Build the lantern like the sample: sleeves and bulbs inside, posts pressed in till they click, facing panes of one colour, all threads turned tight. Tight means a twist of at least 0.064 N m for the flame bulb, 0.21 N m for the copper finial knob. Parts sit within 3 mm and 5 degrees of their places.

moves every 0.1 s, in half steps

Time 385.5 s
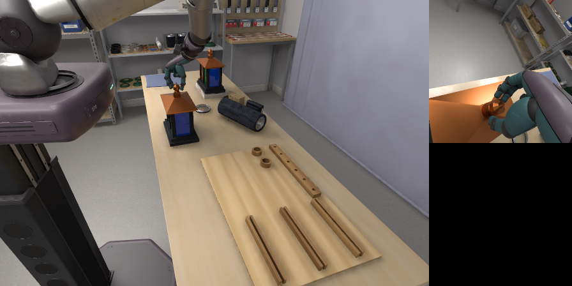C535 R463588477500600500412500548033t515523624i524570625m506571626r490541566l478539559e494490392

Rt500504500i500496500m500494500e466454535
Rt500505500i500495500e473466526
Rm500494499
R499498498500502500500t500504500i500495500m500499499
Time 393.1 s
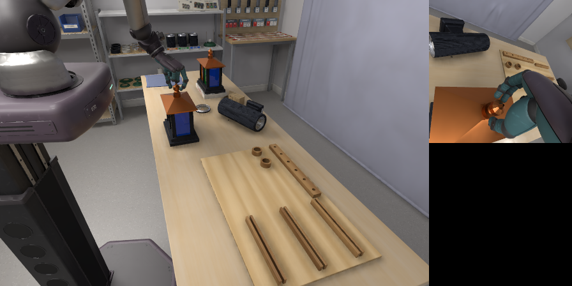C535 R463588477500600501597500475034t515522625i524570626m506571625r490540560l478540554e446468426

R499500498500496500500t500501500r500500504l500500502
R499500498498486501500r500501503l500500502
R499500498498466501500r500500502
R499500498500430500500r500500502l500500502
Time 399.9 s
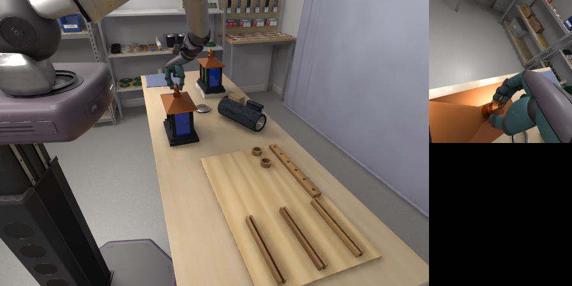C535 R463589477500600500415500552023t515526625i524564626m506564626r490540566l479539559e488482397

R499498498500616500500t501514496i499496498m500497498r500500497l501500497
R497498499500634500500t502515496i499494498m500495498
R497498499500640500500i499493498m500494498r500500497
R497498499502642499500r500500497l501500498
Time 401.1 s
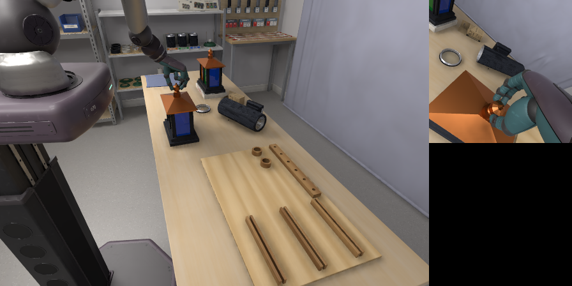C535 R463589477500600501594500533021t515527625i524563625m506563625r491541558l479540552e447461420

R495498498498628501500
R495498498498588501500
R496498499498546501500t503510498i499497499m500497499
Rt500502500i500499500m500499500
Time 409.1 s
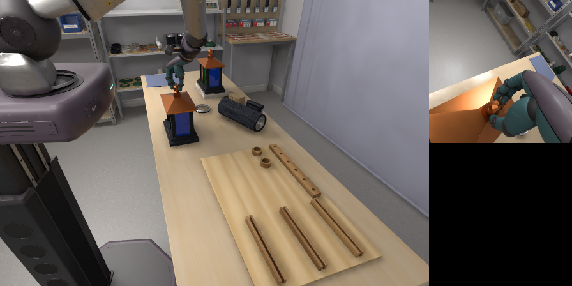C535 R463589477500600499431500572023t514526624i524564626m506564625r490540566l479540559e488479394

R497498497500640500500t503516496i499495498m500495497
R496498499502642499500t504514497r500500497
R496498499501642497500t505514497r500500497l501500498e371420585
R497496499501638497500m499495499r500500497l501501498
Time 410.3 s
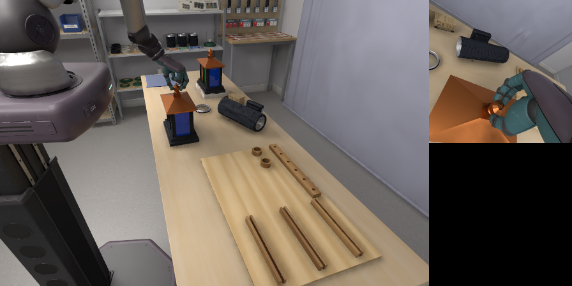C535 R463589477500600501600500500021t514527624i523563625m506563625r490541557l478542552e445465424

Rt504512497i499497499m500497498
R496496499500522500500t501504500i500498500m500498500r501500500
R498496501500508500500t499498500i500499500m500500501l500499501
Rt499496500i500502500m500502500
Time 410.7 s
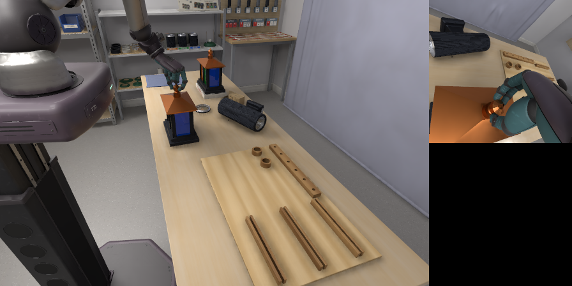C535 R463589477500600501597500475022t514527625i524565625m506564625r490541557l478542551e445468427

Rt500494500i500504500m500504500
hold
Ri500502500m500502500
Rt501500500i500501500m500502500r499499502l500500502
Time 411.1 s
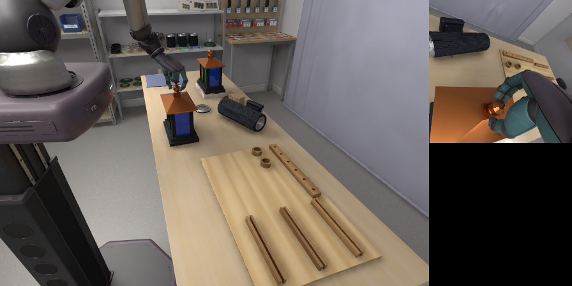C535 R463589477500600500597500474032t514521625i524569625m506569625r491541557l478541552e445468427

Ri500501500r499499506
R499498496500494500500i500502500m501502500l501498503
R499498496500480500500t500501500r500500503l500499503
R501498496500456500500r500500502l500500503
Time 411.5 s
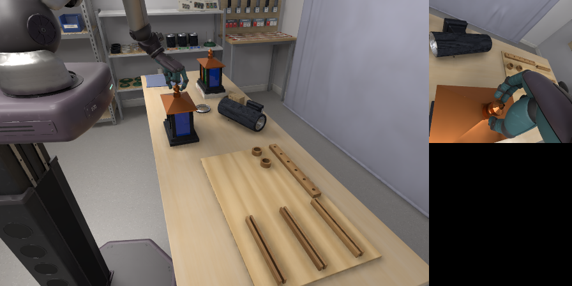C535 R463589477500600500598500481033t515522625i524571625m506571625r490540563l478540556e445468426

R501500496500420500500r500500502l500500503
R501500497500390500500r500500502
R497498499500372500500r500500502
R497498497500366500500
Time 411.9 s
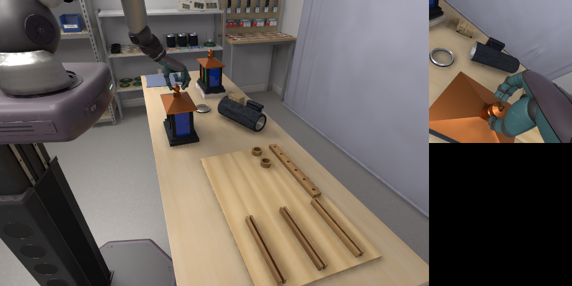C535 R464589478500600500591500541033t515523625i524571625m507571625r490540565l478540559e446462421

R494500494498368501500r500500501l501500501e566480441
R495500491498370501500e600498429
R495500493500370500500l501499501e629518415
R498500494503368501500
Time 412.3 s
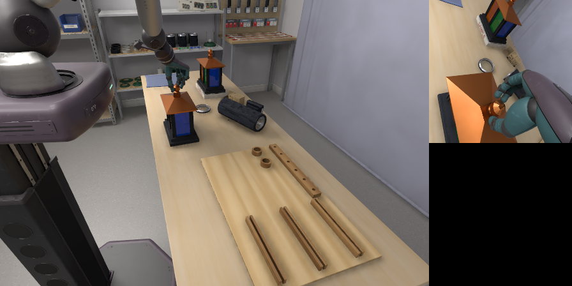C535 R463589477500600499546501589033t515523625i524571625m507571625r490540566l479539560e460460410

R499498496503366501500
R503496497503364501500
R503496497502364499500e609584430
R505496496502364499500
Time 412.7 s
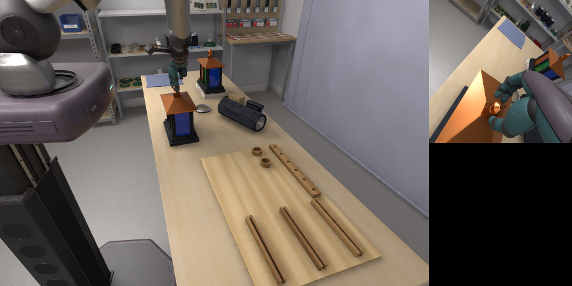C535 R462589477500600499461501592033t515523625i524571625m507571625r490540566l479539560e481470396

R505498496503364501500e559592494
R505498496501376502500t500506500i500496500m500495500
R504498499501416502500
Rt500506500i500495500m500495500
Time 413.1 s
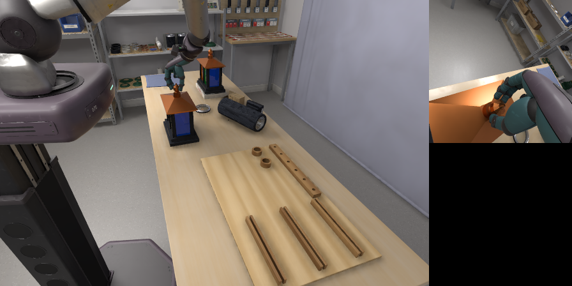C535 R463589477501600500413501550025t515527625i524567625m507567626r490540566l479539560e488482396

Rt500501500i500495500m500495500
R497498499500512500500i500495500m500499500
R497498499500556500500t500503499i500499500m500498499
R499498498500598500500t501509498i499499499m500497498r500500499l500500499
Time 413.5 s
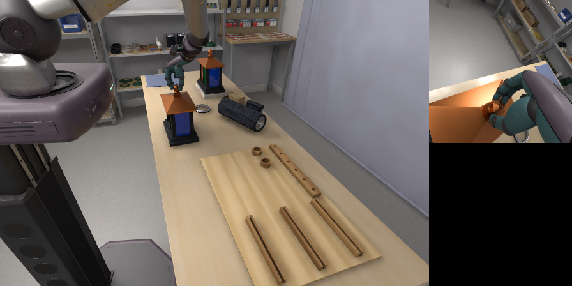C535 R463589477500600500417501556024t515526625i524564626m507566626r490540566l479539560e488482396

R499498496500628500500t501514497i499497499m499495498r500500497l500500497
R497498497502638499500t502514496i499495498m499495498
R497498499502642499500t503514496m500494498r500500497l501500497
R497498499502642499500m500494498r500500497l501501497e381420577
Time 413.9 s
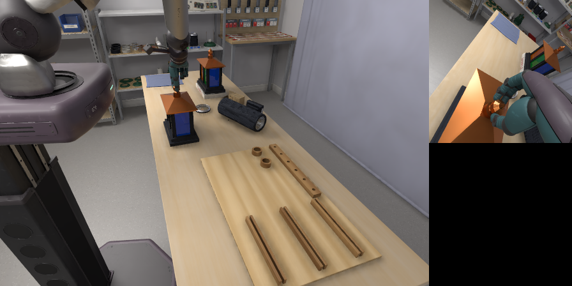C535 R463589477499600499488501599021t514528624i524564625m506565625r490540562l479539556e479469396

R499496498502638499500r500500497
R499496498501634497500r500500497l500500498e350450599
R501496497499628498500r500500497l500500498
R502494499499626498500e385490578
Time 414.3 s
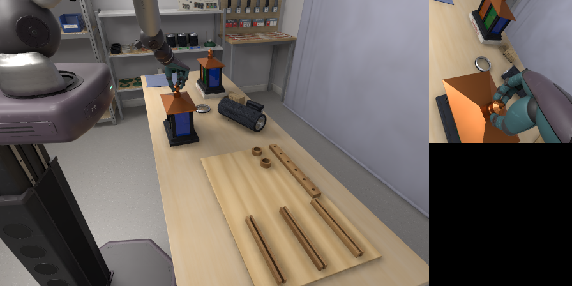C535 R463589477499600500561501579021t515528624i524564625m506565625r490540559l479540553e457459411

R502494499499630498500
R499496498499634498500r500501498l500501499e453530559
R499496498497640499500
R497498497497640499500
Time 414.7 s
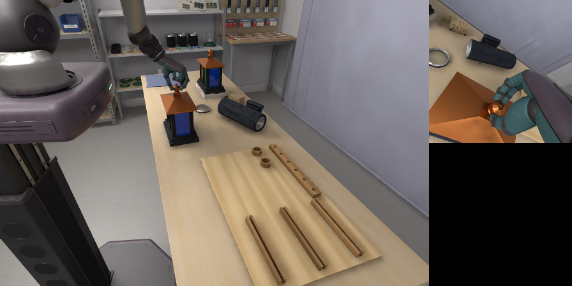C535 R463589477500600501599500514021t515527624i524563624m506563625r491541557l479541552e446462421

R495496498498610501500m500497498r499501499l500501499
R495496498498566501500t502514497i499497500m500497499
R497496497t501506499i500498500m500498500
Rt500499500i500499500m500499500r501499500l500499501
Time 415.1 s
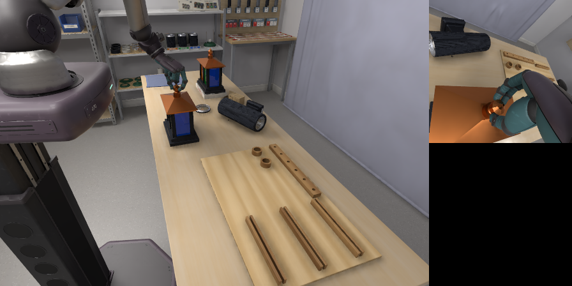C535 R463589477500600500597500475022t515527625i524565625m506565626r490541556l478541551e446468426

Rt500496500i500502500m500501500
Rt500495499i500504499m500504499
Rt500496500
Ri500502500m500504500r500500502l501500501
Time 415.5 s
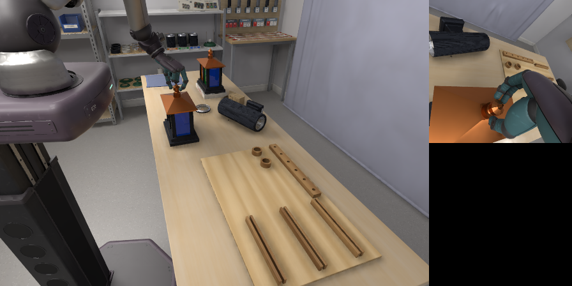C535 R463589477500600500597500475031t515522624i524568624m506568625r491540557l478540552e446468426

Rt500499500i500502500r500499503l500500503
Rt500501500i500502501r499501505l500499503
R497500499500496500500m500501500r499500505
R497500499500484500500l501498503
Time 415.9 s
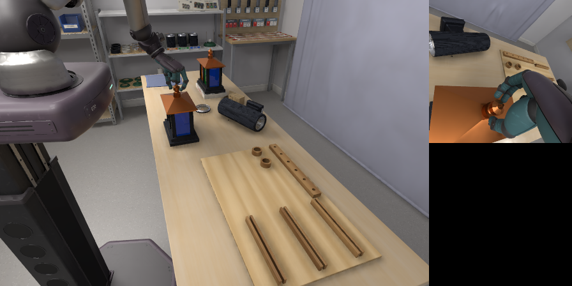C535 R463589477500600500597500476033t515523624i524570625m506570625r490540562l478539555e446468427

R498500501500464500500r500499503l501499503
R500500500500428500500r500500502
R502498499502396499500r500500502e498458465
R499498498502374499500l500500501
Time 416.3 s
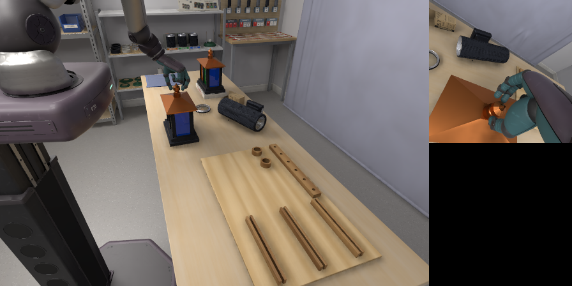C535 R463589478500600500598500519033t515523624i524570625m506570625r490540565l479538558e446464423

R497498497500366500500
R494500494498368501500l500501501e561478443
R495500491498372501500e598496430
R495500493500372500500e625514416
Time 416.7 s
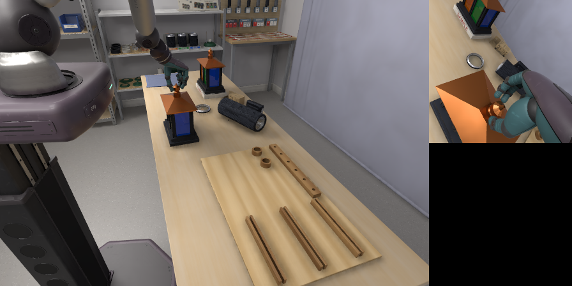C535 R463589477500600499558501581033t515523625i524570625m506570625r490540566l479539559e454459414

R498500494503368501500
R499498496503364501500
R501496496503364501500
R503496497502364499500
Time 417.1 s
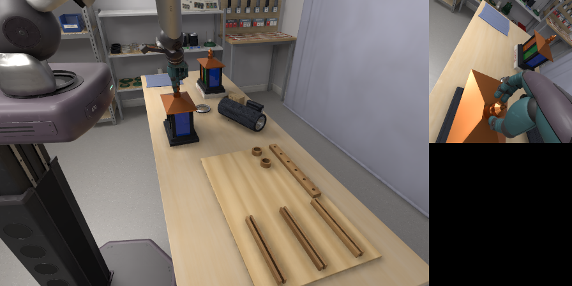C535 R462589477500600499483501599033t515523625i524570625m506570625r490540566l479539559e475466399

R505496496502364499500e590590454
R506498498503364501500
R504498499501372502500
R503498497501408502500
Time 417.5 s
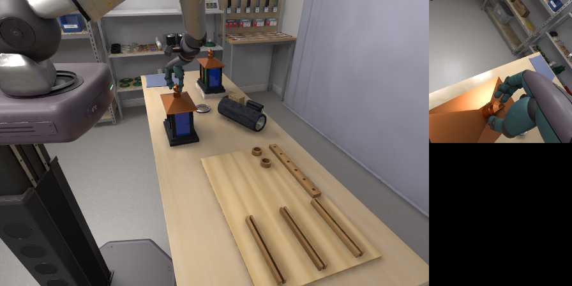C535 R463589477500600500420500559033t515523625i524570625m506570625r490540566l479539559e488480395

hold
hold
hold
hold
hold
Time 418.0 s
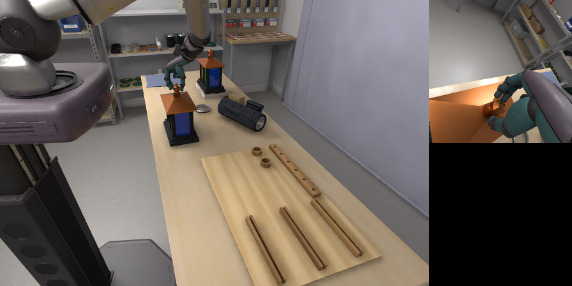C535 R463589477500600500412500548033t515523625i524570625m506570625r490540566l479539559e489484396

hold
R497496499t500506500i500495500m500496500
hold
Rt500505500i500495500m500496500
R497496499500508500500t500500499i500494500m500496500
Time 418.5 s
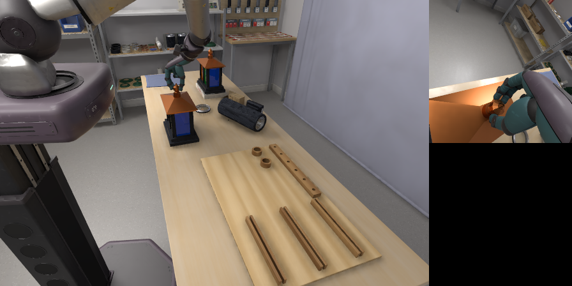C535 R463589477500600500413500549024t515527625i524565626m506566625r490540566l479539559e489484396

R497498499500546500500m500496501
R497498499500590500500i500499500m500495501
R499498496500622500500m500495500
R499498496500636500500t501503500i499497499m500499499
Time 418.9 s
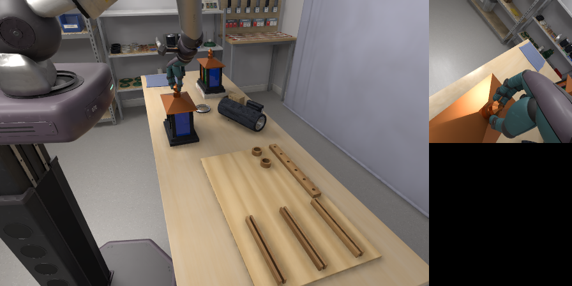C535 R462589477499600499446500584024t514524624i524563626m506563627r490540566l479539559e487477393

R499498496502640499500t501508499i499494499m500497498r500501499l500500499
R499498498501642497500t502513498i499492498m500494497r500500497l501500497e382414575
R501496497501638497500t502513497m500492497
R502496495499634498500t503514497m499492497r500500497l501501497
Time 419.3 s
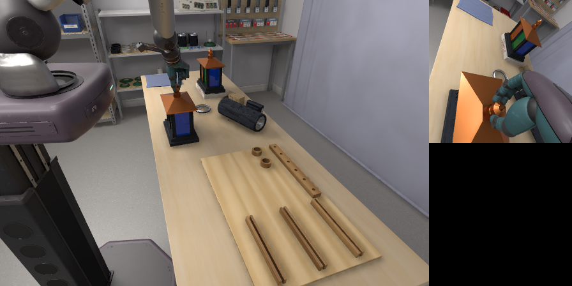C535 R462589478499600500524500597021t514526624i524560625m507563626r490540563l479539557e470463403

R502496495499630498500r500500497l500500498
R502496495501628496500i499494498m499491497l500500498e374484582
R501496496499628496500r500500497l500500498
R501496496499632498500
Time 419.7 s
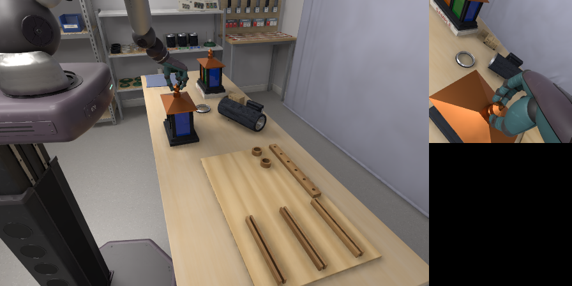C535 R463589478500600501584500555020t515526624i524560625m506562626r490540559l479540554e450459417

R498496494497638499500m500493497r500501497l500501498
R496498495498640501500
R492498494496618501500
R492498496498572501500t500514496r500501499l500501498
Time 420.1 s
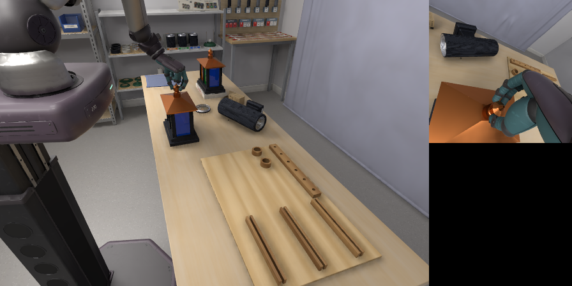C535 R463589477500600500599500483020t516526624i524561625m506563626r490541557l478541552e445466425

R492498496498532501500
hold
Ri498493498m500492496r499501499
hold
R497498497500500500500
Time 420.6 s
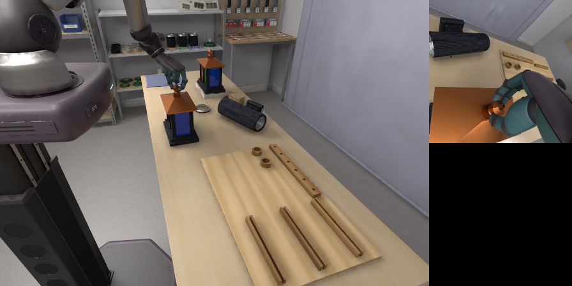C535 R463589477500600500597500475020t516527624i524562626m507564626r490542556l478542551e445468427

hold
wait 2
Rt499510497m499493497r500501500
R495496498501496502500t500504499i499497499m500497499
Rt500499500i500501500m500501500r500499500
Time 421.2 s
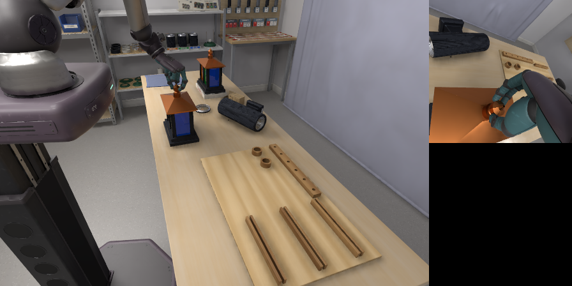C535 R463589477500600500597500475022t516526624i524562626m506564626r490543556l478542551e445468427

R493496498501494502500t500497500i500503500m500503500r500499500
R493498498500484500500t500495500i500504500m500504500
R493500498500468500500t500495500i499508499m500507499r500500503l500499503
R495500498500432500500t500499500i499508499m500505499r500499503
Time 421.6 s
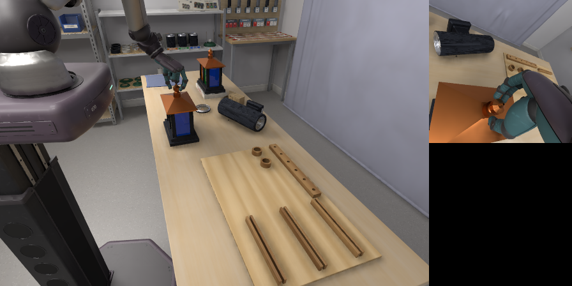C535 R462589477500600500599500486033t516522624i524569625m506570625r490541558l478541552e445467426

R499498498500400500500m500502499r500499507l501498506
R499496498500376500500i500501500l501499503
R497498497500368500500i500498500r500499503
R496500495501368502500t499500500r500500502l500500502e549472445
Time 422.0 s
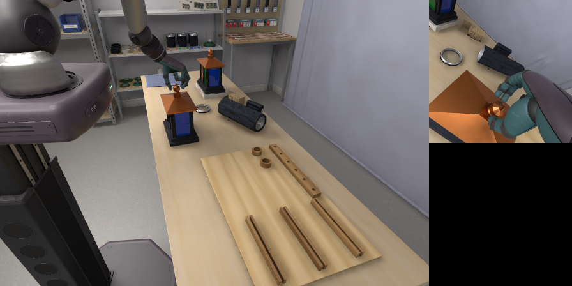C535 R463589478501600500585500552034t516523624i524572625m506571625r490540563l479540556e447460419

R494502494499372503500r500500502e587492434
R495500493499370503500r500500502e619510421
R496500495501368502500r500500502l500500502
R498498494503364501500
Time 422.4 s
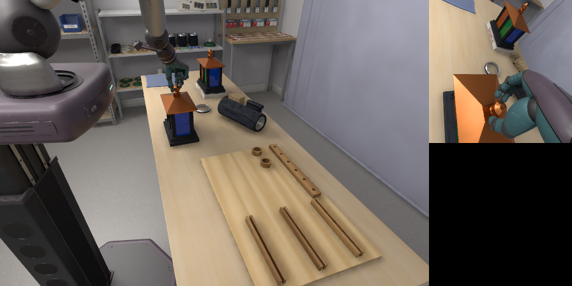C535 R462589477499600499526501597033t515523624i524571625m506571625r490540566l478539559e463460408

R501498496502364499500
R502496495502364499500
R505496496502364499500l501500500e593586451
R505496496503364501500
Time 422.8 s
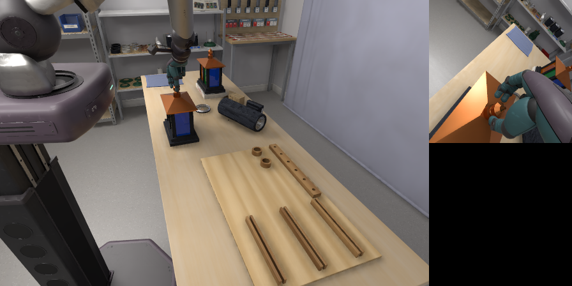C535 R462589477501600499449501586033t515523624i524571625m506571625r490540566l479539559e482471395

R503498497501366502500
R503498497501400502500
R503498497501442502500
hold
